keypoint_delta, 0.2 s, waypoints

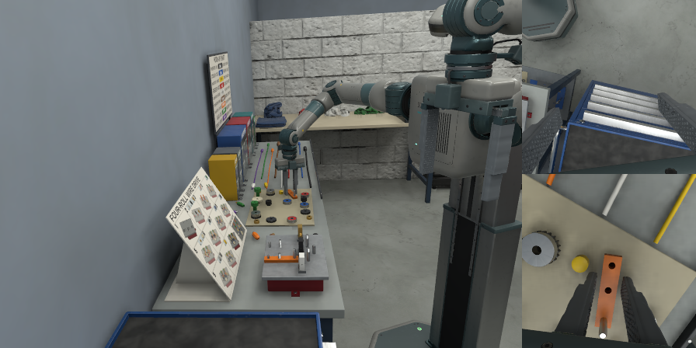R 102 663 1644, 0 100 0, 96 0 26, 33. L 315 234 604, 0 100 0, 31 0 -95, 128. Base. Camera 684, -2 33 94, 100 5 0

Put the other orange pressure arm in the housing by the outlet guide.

R500499500531500509468500492 L500500500500500499500500499 B500500500
